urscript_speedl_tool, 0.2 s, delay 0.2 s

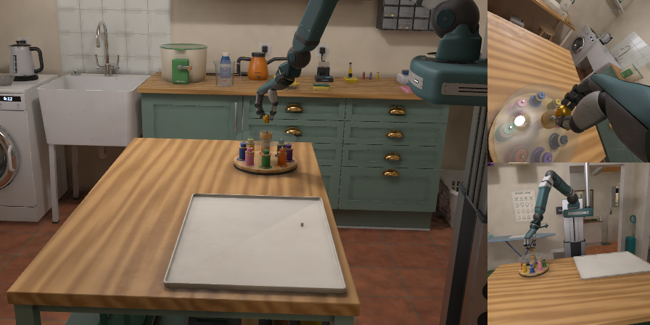R 87 428 1862, 0 100 -1, -72 1 69, 22, tips 15 28 125, 24 65 125, 6 65 126. Base. Camera 1469, 1 31 95, 100 -2 0

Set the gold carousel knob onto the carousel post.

speedl(in_tool([0.000, 0.000, 0.000, 0.00, 0.00, 0.00]), a=5)
rq_move(236)
set_thumb([0.000, 0.000, 0.000])
set_index([0.000, 0.000, 0.000])
set_middle([0.000, 0.000, 0.000])
set_base([0.000, 0.000, 0.00])
